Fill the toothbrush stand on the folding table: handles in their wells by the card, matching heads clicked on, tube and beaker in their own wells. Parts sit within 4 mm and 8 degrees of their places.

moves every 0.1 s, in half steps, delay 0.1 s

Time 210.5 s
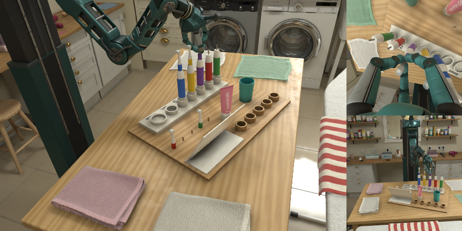C536 R515604499523596517423529443005t500491651i509505652m488507651e442599497

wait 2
Rt500506497i490494494m510495495
Rt500501500i499500500m501500500
Rt500499500i501500500m499500500
Rt500498500i501501500m499501500
Rt500498499i502501499m499501499
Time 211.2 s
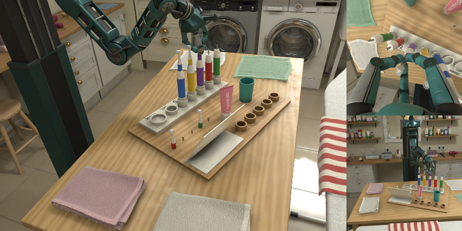C536 R515604499524596517423529444009t500489651i510506652m487508652e442599497

Rt500497500i502501500m498501500
Ri503501500m498501500
Rm498501500
hold
Rt500498500i502501500
Rt500497501m501500501
Rt500497501
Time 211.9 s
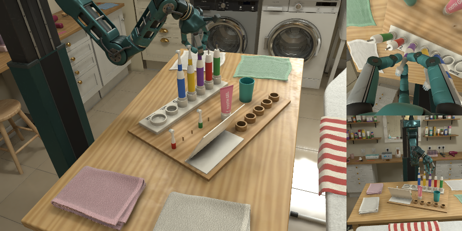C536 R515605499523596517423529444017t500484652i514508652m484509652e442599497

hold
R500488500t500493500i506503500m495503500
R500466500t500492500i507504500m494504500
R498452500
R497454497
R490460481
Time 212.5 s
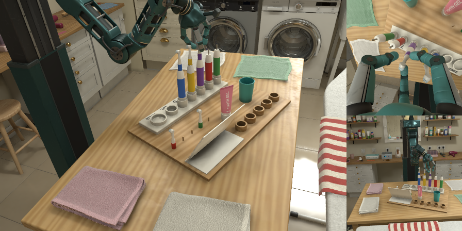C536 R515598499524596517423529444031t500476652i521512652m479512652e446596495

R478462457
R468470430
R468480405
R475498393
R482516390500500502500
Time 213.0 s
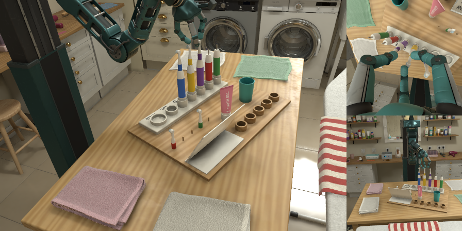C536 R509590482524596517423529444033t500476652i521512652m479512652e445591483

R485536393
R484548397
R481558403498500501500
R478564408
R474568413498500501500
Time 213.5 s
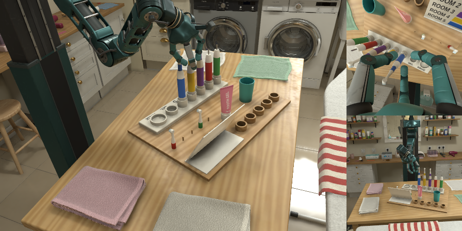C536 R504602455522596517422528443033t500476652i522512652m479512652e438590472

R467572416498500501500
R462572420
R457572423498500501500
R454572427
R451568430
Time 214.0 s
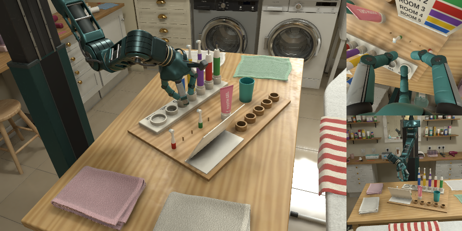C536 R495621434521596516422526443033t500476652i522512652m479512652e430589464

R455558441
R463544458498500500500
R477526478
R490510491
hold
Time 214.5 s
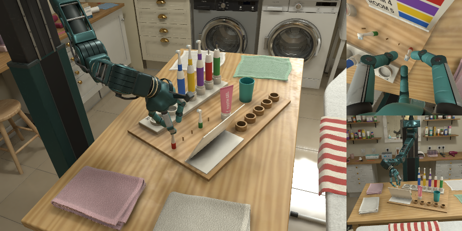C536 R486632423521596516422526443033t500476652i522512652m479512652e426587460

hold
R500528500
R500556500
R500564502
R502554500
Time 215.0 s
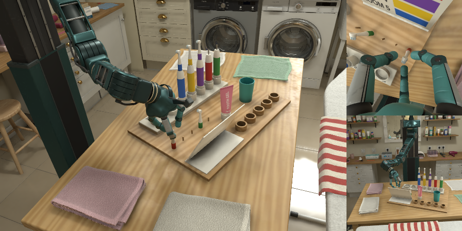C536 R485640422521597515422526443033t500476652i522512652m479512652e426588460

R500534500
hold
hold
hold
Rt500502500i498499500m502499500
Rt500504500i496498500m504497500
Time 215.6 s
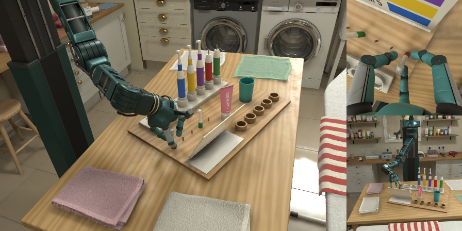C536 R485645422521597515422526443033t500476652i521512652m479512652e426587460

Rt500504500
Rt500504500i496498500m504497500
Rt500504500i496498500m505497500
Rt500504500i496498500
Rt500504500i496498500m505497500
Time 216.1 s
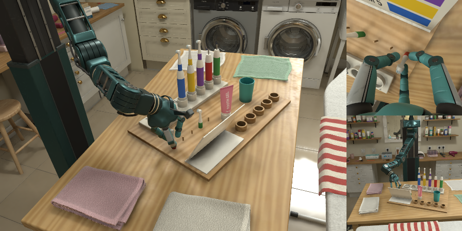C536 R485645422521597515422526443020t500482652i516509652m485509653e426587460

Rt500504500i496498500m505497500
Rt500504500i496498500m505497500
Rt500504500i496498500m505497500
Rt500504500i496497500m503498499
Rt500503498i495497497m506497496
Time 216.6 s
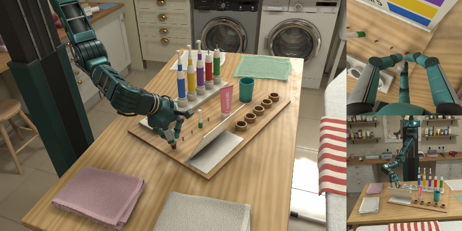C536 R485645422521597515422526443009t500487653i512507653m490506654e426587460

Rt500511494i485492491m516491490
Rt500514492i481489487m520488486
R502496500500500502500m519489487
R502482500494500507500
R504466501491500512500
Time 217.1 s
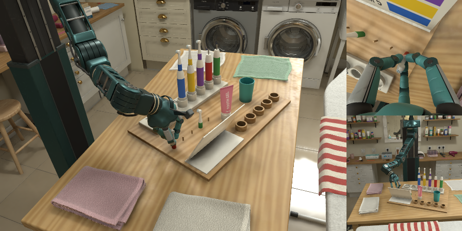C536 R485645422520597515422525443005t500489652i510506652m492505652e427588461

R506464508491500510500
R510468517494500507500
R519468538
R535458558500500502500
R549450576
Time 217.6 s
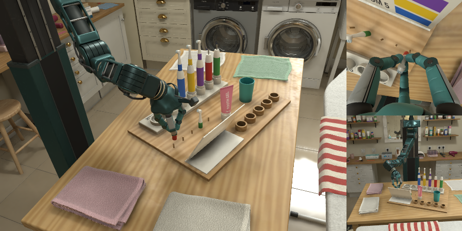C536 R489636427514599509420516442005t500489652i510506652m492505652e429591466

R558444582
R560442581
R561438577m518490488
R562436575502498500500
R559436577
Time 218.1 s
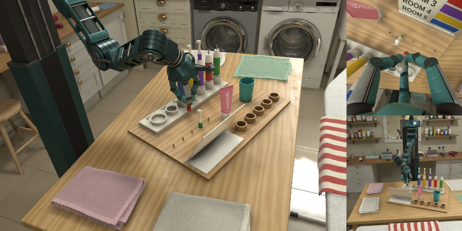C536 R504621448513599509420516441005t500489652i510506652m492505652e439591475

R559436579500498500500
R556436582500496498500
R551440585
R548442588
R543446593500498500500
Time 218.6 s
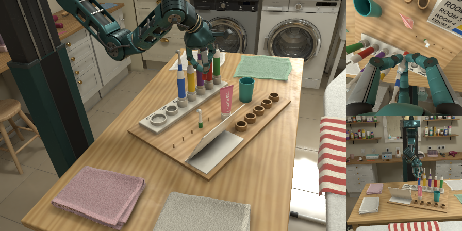C536 R518605470513599510422516440005t500489652i510506652m492505652e450586483

R537452600
R527462608
R516472609
R504486606
R497498594
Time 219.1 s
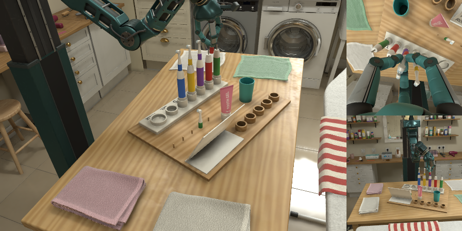C536 R525594496513599510422516439005t500489652i510506652m492505652e457585497

R496510565
R496516534
R497512512
hold
hold
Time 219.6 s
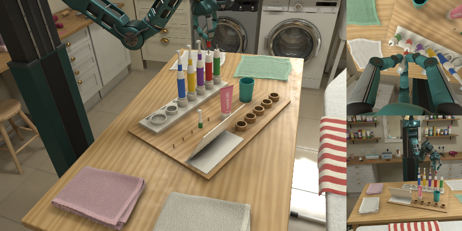C536 R524596509513599510422516439005t500489652i510506652m492505652e456588502

R498508501501498496500
R496514501502496492500
R496520499
R498524500
R500532500
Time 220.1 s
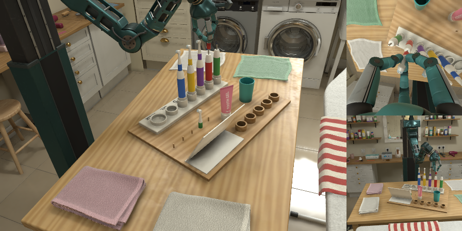C536 R524599509516598511424519438005t500489652i510506652m492505652e453591502

R502536500
R500542500t500515491i480488485m520489486
R500542500t500517490i477487483m522487484
R500540498t500519489i476486482m525486481
R502530499
